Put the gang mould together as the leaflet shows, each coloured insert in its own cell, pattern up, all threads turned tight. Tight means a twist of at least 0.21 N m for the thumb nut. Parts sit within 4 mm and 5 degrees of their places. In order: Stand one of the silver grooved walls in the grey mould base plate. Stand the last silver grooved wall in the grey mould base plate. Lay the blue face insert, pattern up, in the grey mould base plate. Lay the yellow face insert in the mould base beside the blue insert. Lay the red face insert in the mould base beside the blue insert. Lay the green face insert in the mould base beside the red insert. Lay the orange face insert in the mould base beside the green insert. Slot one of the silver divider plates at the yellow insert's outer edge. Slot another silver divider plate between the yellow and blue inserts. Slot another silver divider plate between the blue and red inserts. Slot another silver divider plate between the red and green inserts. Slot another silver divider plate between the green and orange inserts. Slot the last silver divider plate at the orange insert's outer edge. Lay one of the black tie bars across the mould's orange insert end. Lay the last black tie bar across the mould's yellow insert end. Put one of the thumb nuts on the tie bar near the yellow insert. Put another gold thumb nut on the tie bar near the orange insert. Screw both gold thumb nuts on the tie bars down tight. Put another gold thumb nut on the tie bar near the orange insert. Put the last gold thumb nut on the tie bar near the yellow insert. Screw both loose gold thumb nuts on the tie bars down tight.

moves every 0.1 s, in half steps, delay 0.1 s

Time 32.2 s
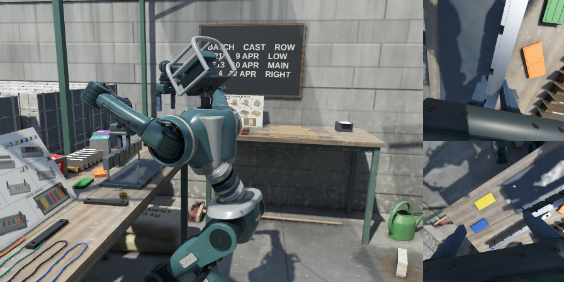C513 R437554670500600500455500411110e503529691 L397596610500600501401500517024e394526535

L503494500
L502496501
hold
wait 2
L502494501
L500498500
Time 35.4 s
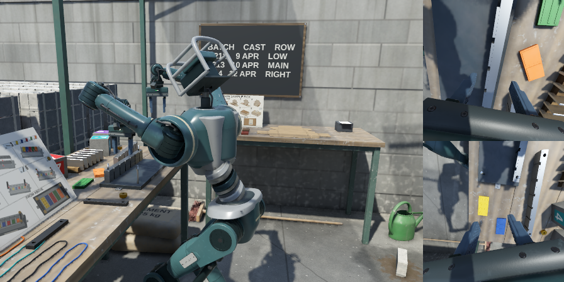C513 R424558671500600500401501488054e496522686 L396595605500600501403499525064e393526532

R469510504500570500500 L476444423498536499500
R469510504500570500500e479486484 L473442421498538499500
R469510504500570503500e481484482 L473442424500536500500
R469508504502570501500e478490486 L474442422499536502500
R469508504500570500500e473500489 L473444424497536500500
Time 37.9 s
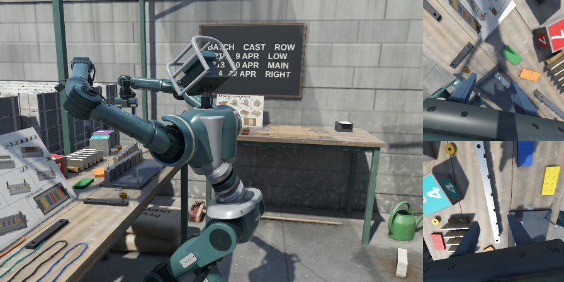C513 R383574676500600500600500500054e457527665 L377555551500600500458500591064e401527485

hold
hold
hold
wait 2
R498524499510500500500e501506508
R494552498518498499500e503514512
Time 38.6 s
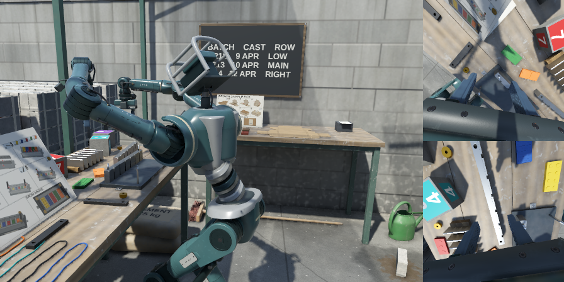C513 R382576677500600500600500496054e456529664 L377555551500600500458500591064e401527485

R493578499523498500500e497518513
R492594501523500500500e493528512
R494600501516500499500e491540515
R496594499508500499500
R500574500504500501500
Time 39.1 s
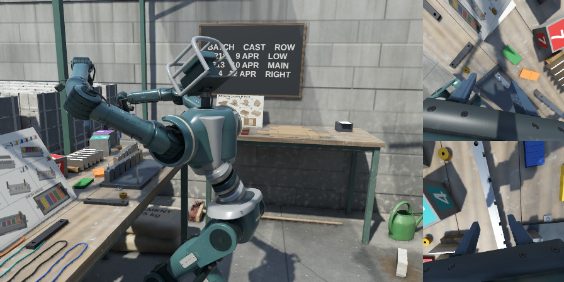C513 R381599676501598518600500497054e455538669 L377555551500600500458500591064e401527485

R500550500
R500536500
R500530500
R500528500
R500528500
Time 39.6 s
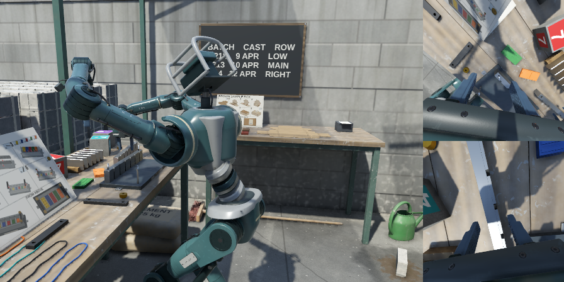C513 R381611676500598520600500497054e454541670 L377555551500600500458500591064e401527485

R500526500
R500524500
R500516500
hold
hold
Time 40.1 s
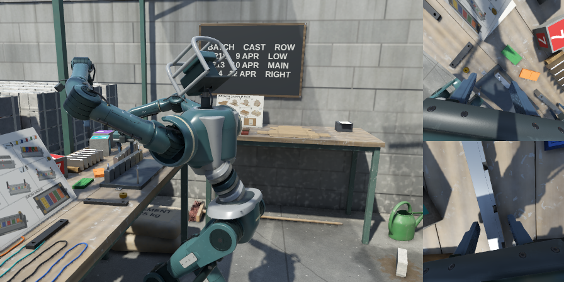C513 R381618676500598520600500497054e453544670 L377555551500600500458500591064e401527485

hold
R502500501500500500460
R502500501500500500460
R502498501500500500460
R500494500500500500460e502504504
R501468498500498500466e502498507
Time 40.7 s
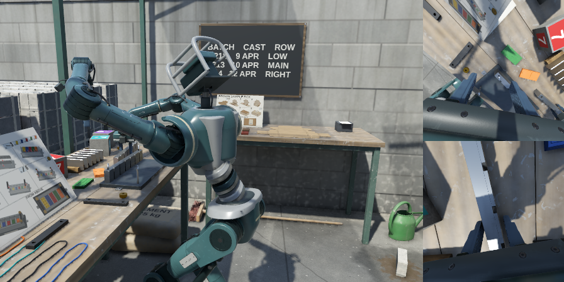C513 R381618676500598520600500497034e453544670 L377555551500600500458500591064e401527485

R502440497500496500500
R505402491502490501500
R510380480502480501500
R515386471500466500500
R521408466500458500500
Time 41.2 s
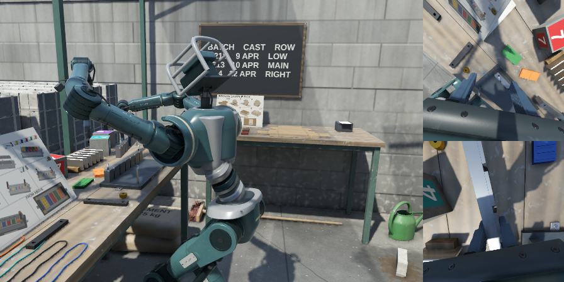C513 R382601674499598520600500506024e457537671 L377555551500600500458500591064e401527485

R524430463500454500500
R524446463500454500500
R525458461500454500500
R523464460500454500500
R523470460500456500500
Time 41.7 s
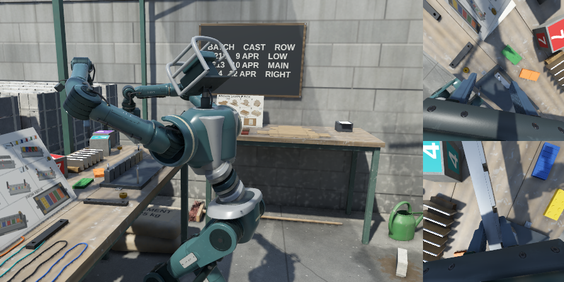C513 R389584664491598517588500548024e466528675 L377555551500600500458500591064e401527485

R525474461499456502500
R525478461499456502500
R525482461500454500500e521492509
R526486460500454500500e519492508
R525486461500456500500e518496509
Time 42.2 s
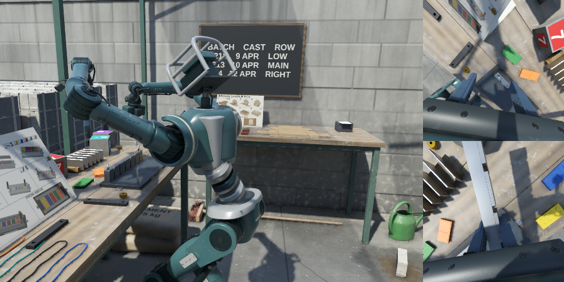C513 R395580654484598511558500581024e473526678 L377555551500600500458500591064e401528485

R526486460500456500500e514498508
R526488460500456500500e513502510
R526490460500454500500e511502509
R527492462500454500500e509502507
R525490461500456500500e508502506
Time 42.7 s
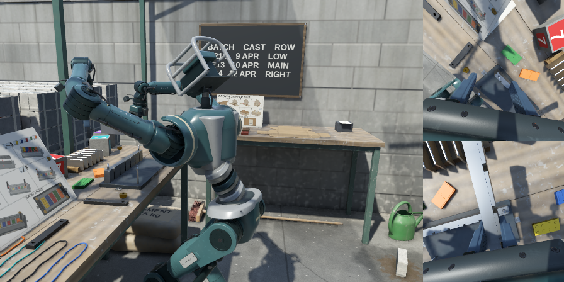C513 R402578643481598503517500599024e477527681 L377555551500600500458500591064e401527485

R526490460500456500500e506502505
R528488461500454500500e506504505
R528490461500456500500e505504504
R528490461500456500500e502504504
R528490461500454500500e500502503
